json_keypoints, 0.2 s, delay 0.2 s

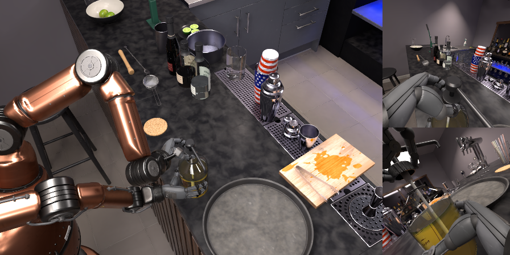R 515 346 75, 32 94 -13, 95 -32 0, 81, tips 13 -16 101, 18 96 101, 3 95 103, -11 93 100. L 512 349 209, 64 45 -62, 58 -81 1, 33, tips 13 -16 104, 19 -62 105, 6 -62 105, -9 -36 47. Camera 761 -270 1055, -24 63 -74, 95 30 -5
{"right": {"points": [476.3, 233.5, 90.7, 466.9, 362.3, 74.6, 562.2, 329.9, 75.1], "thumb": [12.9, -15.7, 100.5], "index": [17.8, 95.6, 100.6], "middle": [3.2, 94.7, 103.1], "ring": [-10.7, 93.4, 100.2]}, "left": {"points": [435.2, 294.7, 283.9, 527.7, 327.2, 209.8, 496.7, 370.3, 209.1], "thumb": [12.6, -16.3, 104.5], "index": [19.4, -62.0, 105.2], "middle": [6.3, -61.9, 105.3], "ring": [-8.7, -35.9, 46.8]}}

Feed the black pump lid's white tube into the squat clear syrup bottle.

{"right": {"points": [475.5, 234.2, 90.3, 465.8, 363.0, 74.2, 561.2, 330.9, 74.7], "thumb": [12.7, -8.6, 103.7], "index": [17.9, 94.0, 101.2], "middle": [3.2, 92.9, 103.4], "ring": [-10.6, 93.1, 100.1]}, "left": {"points": [435.0, 294.8, 284.0, 523.3, 333.3, 209.8, 500.8, 364.5, 209.3], "thumb": [14.4, -39.2, 98.5], "index": [18.9, -50.8, 103.1], "middle": [5.8, -51.1, 102.2], "ring": [-8.6, -36.0, 46.7]}}
